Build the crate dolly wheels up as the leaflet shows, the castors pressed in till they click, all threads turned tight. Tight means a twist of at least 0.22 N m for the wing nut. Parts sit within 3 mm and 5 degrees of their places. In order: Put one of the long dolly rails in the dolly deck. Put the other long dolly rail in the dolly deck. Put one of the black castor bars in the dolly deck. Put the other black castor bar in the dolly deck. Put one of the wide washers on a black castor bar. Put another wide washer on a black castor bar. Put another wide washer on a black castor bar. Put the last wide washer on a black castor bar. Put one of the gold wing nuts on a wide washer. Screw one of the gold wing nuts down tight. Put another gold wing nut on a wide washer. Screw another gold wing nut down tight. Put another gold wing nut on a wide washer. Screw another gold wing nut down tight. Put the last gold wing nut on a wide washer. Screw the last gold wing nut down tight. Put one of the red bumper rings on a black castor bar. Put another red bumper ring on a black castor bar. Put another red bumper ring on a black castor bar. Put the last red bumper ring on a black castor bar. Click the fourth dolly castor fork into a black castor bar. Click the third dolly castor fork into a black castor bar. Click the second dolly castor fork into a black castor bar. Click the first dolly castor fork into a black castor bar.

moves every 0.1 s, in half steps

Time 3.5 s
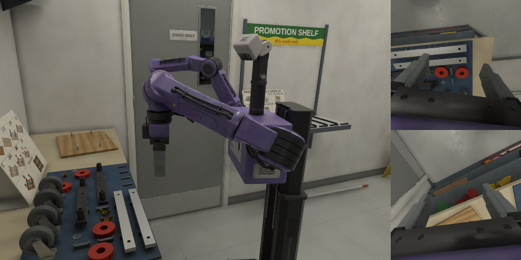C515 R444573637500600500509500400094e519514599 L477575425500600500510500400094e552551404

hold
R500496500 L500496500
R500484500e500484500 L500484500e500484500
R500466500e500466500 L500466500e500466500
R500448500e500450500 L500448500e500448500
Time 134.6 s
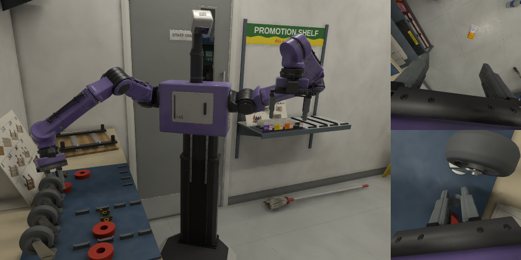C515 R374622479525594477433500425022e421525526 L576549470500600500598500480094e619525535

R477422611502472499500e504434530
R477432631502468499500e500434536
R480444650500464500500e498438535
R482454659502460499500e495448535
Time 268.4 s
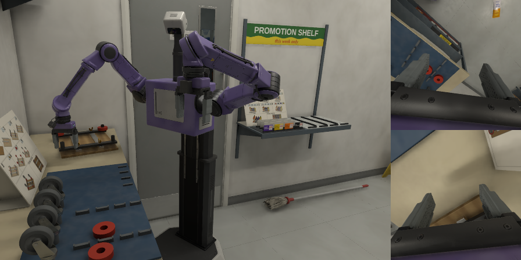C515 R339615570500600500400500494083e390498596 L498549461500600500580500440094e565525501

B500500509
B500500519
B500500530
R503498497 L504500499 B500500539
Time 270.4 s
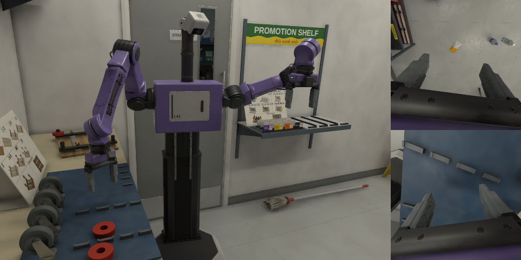C515 R418615472500600500440500420083e433498526 L605549521500600500598500521094e617525600

B500500545
R496500501 L496500498 B500500535
B500500525
L497500497 B500500515
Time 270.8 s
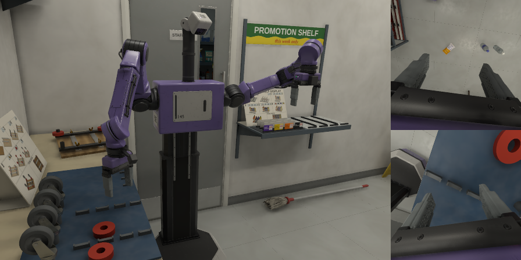C515 R435615465500600500450500414083e442498521 L614549536500600500594500533094e617525615

R496500501500502500500 L497498497 B502500506
L497498497 B510500500
B525500498
B540500498
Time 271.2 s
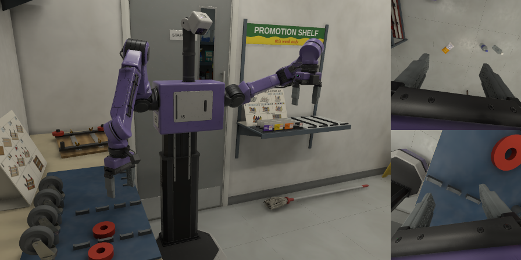C515 R438614461500600499451500413083e444498516 L616548535500600499594500535094e619525611

B552500499
B558500498
B559500498
B555500498
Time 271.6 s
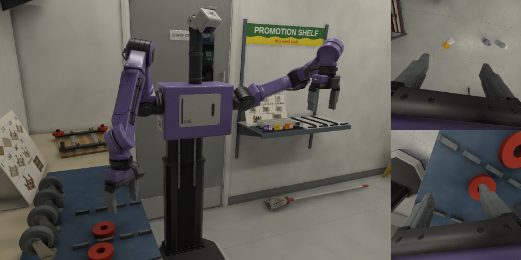C515 R446615438500600500450500413083e452498495 L625549511500600500594500534094e626525589

B546500499
B533500499
B517500500
B505500493
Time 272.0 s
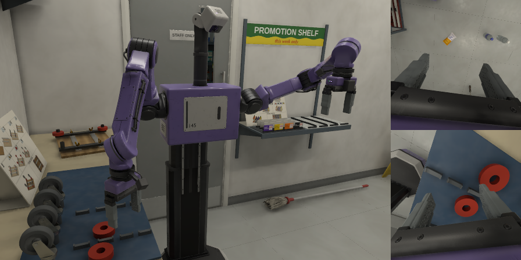C515 R451615424499600501450500413083e456498481 L629549496500600501594500534094e631525575

B500500479
R495496507499500498500 L495496507 B499500465
B499500464
B500500476
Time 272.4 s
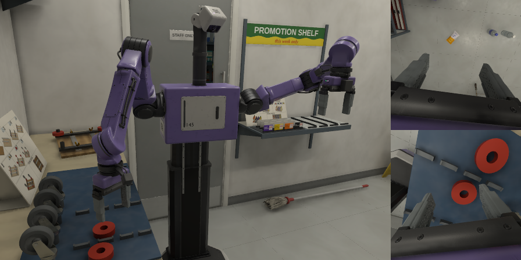C515 R439615430500600500443500418083e449498485 L623549488500600500596500526094e632525565

hold
L505500506
R505496503
hold
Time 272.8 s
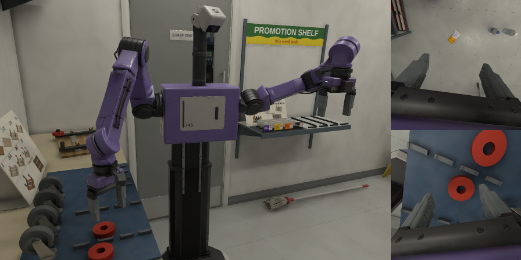C515 R437615431500600500442500419083e448498486 L622549486500600500597500525094e632525563

hold
L496500495
hold
R501498502
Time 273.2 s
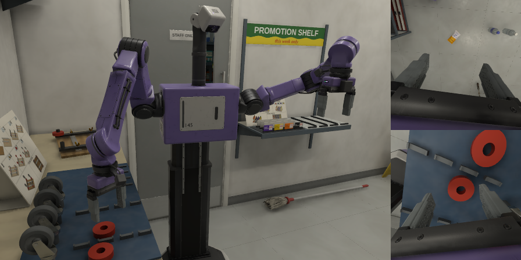C515 R437615430500600500442500419083e448498486 L622549486500600500597500525094e632525563

hold
hold
hold
R499500498
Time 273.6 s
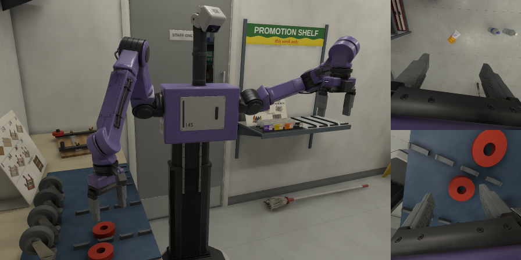C515 R437615430500600500442500418083e448498486 L622549486500600500597500525094e632525563

R500490490
R501480479
R502478452
R501482425
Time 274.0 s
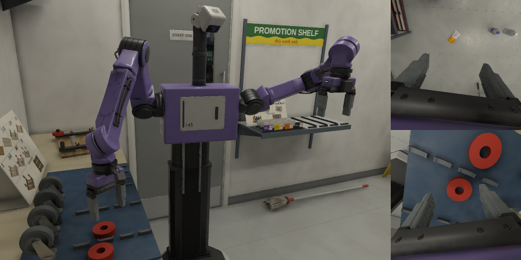C515 R437612427500600500442500418083e448498486 L622549486500600500597500525094e632525563

R501494399
R500508389
R499526403
R501540428
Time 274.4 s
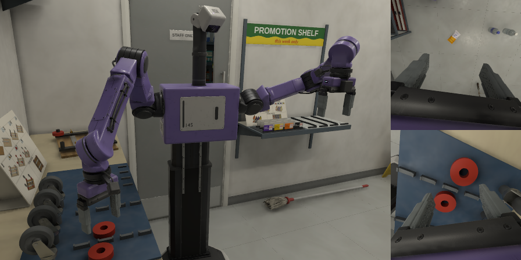C515 R437612413500600501442501418083e448507477 L622549486500600500597500525094e632525563

R499544457
R501542479
R499530493
hold
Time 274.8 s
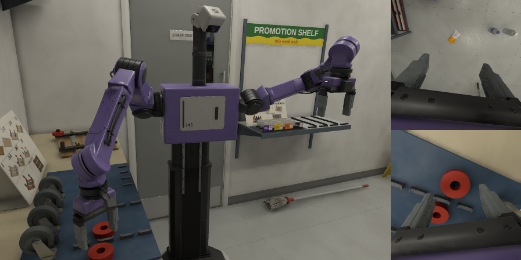C515 R437619406500600501442501419083e448515473 L622549486500600500597500525094e632525563

hold
hold
hold
R501510502
R503522500
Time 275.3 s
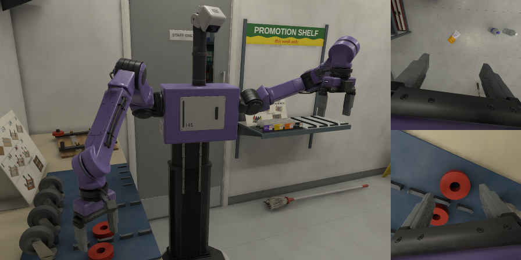C515 R437620406500600500442500419083e448515472 L622549486500600500597500525094e632525563

R503538500
R503548500
R500550500
R500546500
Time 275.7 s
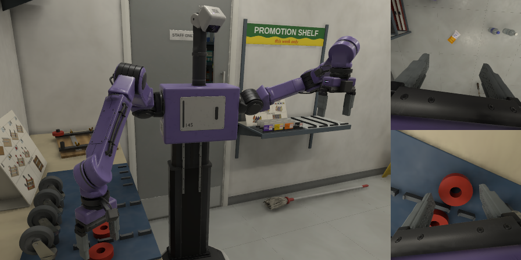C515 R438626406500600500442500418083e448519470 L622549486500600500597500525094e632525563

R500536500
R501526502
R501516502
hold
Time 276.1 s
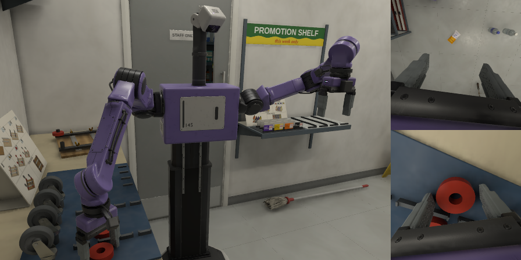C515 R438632406500600500442500419083e448522469 L622549486500600500597500525094e632525563

hold
R500500500500500500460
R500500500500500500460
R500500500500500500460
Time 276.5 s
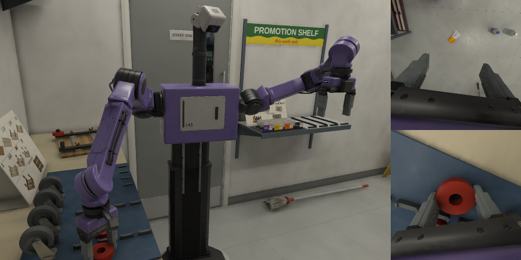C515 R438632406500600500442500419064e448522469 L622549486500600500597500525094e632525563

R500500500500500500490
R500500500500500500490
R500500500500500500490
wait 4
R500484500
R500468500
R498438501
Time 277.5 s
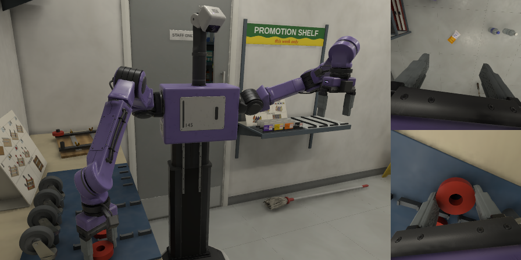C515 R438630406500600500442500419064e448521469 L622549486500600500597500525094e632525563

R498414504501498502500
R495386507500496500500
R490366510501494502500
R482358519500492500500
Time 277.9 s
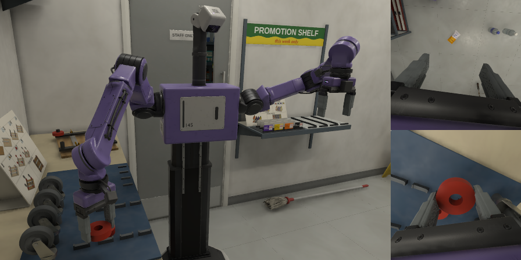C515 R437612407500600500444500417064e448511475 L622549486500600500597500525094e632525563

R475360530501492502500
R464378545502492499500
R453402556503492500500e470434565
R440436569502492499500
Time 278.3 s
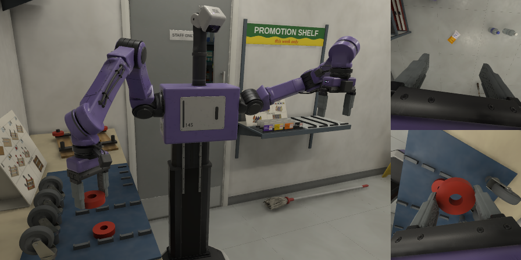C515 R431593414500600500448500415064e445499485 L622549486500600500597500525094e632525563

R430464579
R429486583502494499500
R433498580
R446506564501496502500
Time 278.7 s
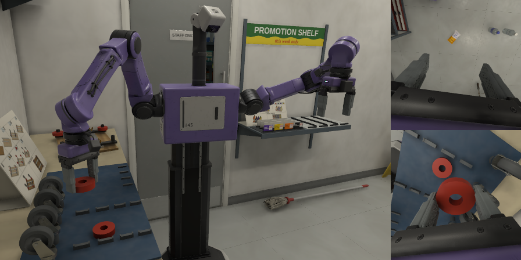C515 R420590426500600500450500413064e439492494 L622549486500600500597500525094e632525563

R464508547
R479508528501498502500
hold
hold
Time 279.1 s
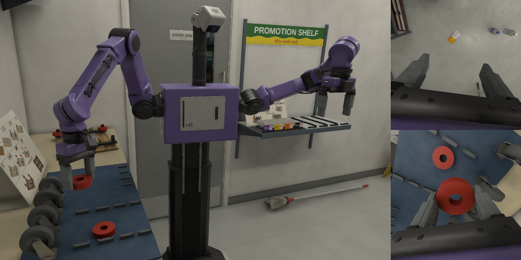C515 R417592431500600500451500413064e438490497 L622549486500600500597500525094e632525563

hold
hold
B499500497
B496500489
B491500476
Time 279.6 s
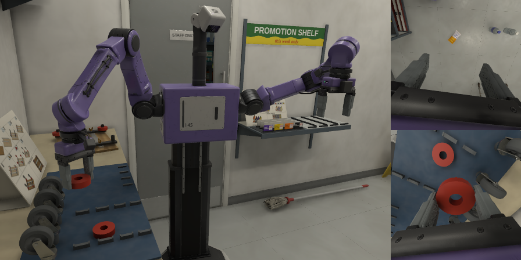C515 R414592433499600501449500414064e437490499 L620549484500600500597500523094e631525562

R497498503 L496498501 B486500462
R494498505 B481501450
L494496502 B477501440
R495500504 B474502432
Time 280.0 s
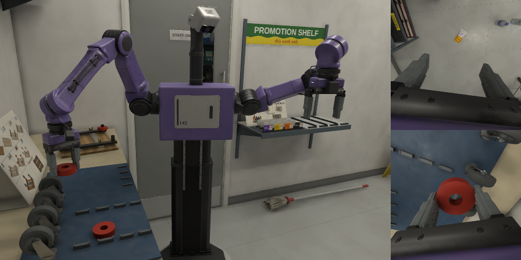C515 R393592456500600500437500422064e427490515 L604549475500600500600500508094e628525552

B472502427
L500500500 B471502423
R500498503 B470502422
B470502420
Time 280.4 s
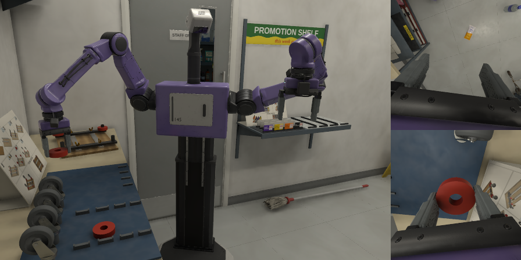C515 R369592495500600501421500438064e415490544 L579549466500600500599500486094e620525536

B471502423
B473502429
R502500499 B475502436
B479501445
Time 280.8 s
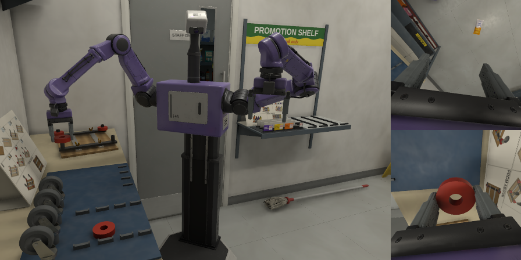C515 R356592530500600500411500454064e410490574 L558549463500600500595500468094e609525522

B483501456
R502500496 L503502497 B488501468
L503502497 B492500480
R502500493 B495500491
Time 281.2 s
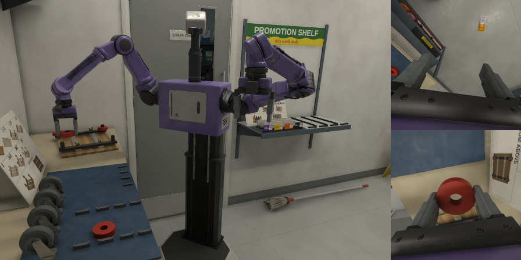C515 R352592550500600500407500463064e410490588 L546549464500600500591500459094e603525517

L504502499 B488500489
B474501476
R502496506 L502498506 B459502462
R501494517 B448502453
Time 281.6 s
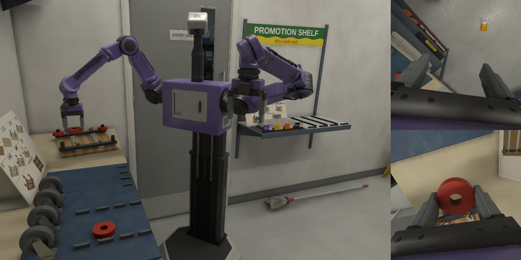C515 R354592572500600501404500471064e414490603 L540550470500600501587500451094e601525520

L500490516 B444503451
B445503452
B454502459
B467501473
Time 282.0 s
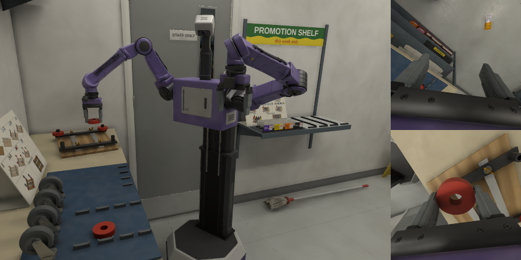C515 R362591613500600500401500484064e425490635 L533548487500600500580500440094e599525526

L500506490 B484501486
R497502490 L498504491
hold
hold
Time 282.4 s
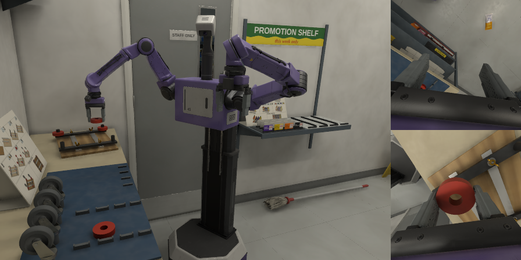C515 R363592615500600501401500485064e428490640 L532549487500600500579500439094e599525528

hold
hold
hold
hold
